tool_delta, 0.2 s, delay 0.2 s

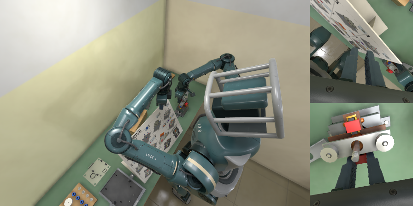R 170 849 662, 0 100 0, -55 0 -84, 19. L 25 627 452, 0 100 0, 5 0 100, 14. Base. Camera 958, -1 80 60, 100 1 0

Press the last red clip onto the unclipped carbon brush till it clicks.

R500501502500500500481 L500500500 B500500500
